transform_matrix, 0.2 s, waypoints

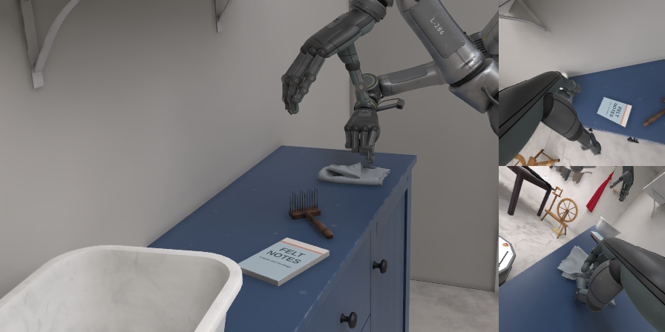R 451 -494 16, 12 32 -94, 38 86 34, 6, tips 20 39 128, 21 73 130, 7 52 88, -12 48 79, -26 46 71. L 709 26 330, 0 0 -100, -100 0 0, 114, tips 18 13 147, 25 -124 148, 5 -124 149, -15 -125 145, -33 -123 122. Camera 1033 1193 608, -14 -94 -31, -98 17 -6
right matrix: -0.918 0.378 0.123 0.451 0.397 0.861 0.317 -0.494 0.014 0.339 -0.941 0.016; gripper: 0.006; thumb: 0.020 0.039 0.128; index: 0.021 0.073 0.130; middle: 0.007 0.052 0.088; ring: -0.012 0.048 0.079; little: -0.026 0.046 0.071
left matrix: -0.001 -1.000 -0.002 0.709 -1.000 0.001 0.002 0.026 -0.002 0.002 -1.000 0.330; gripper: 0.114; thumb: 0.018 0.013 0.147; index: 0.025 -0.124 0.148; middle: 0.005 -0.124 0.149; ring: -0.015 -0.125 0.145; little: -0.033 -0.123 0.122

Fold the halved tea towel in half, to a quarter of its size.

right matrix: -0.917 0.380 0.117 0.443 0.398 0.867 0.300 -0.508 0.013 0.322 -0.947 0.069; little: -0.025 0.046 0.071
left matrix: 0.000 -1.000 -0.001 0.708 -1.000 0.000 0.001 0.026 -0.001 0.001 -1.000 0.330
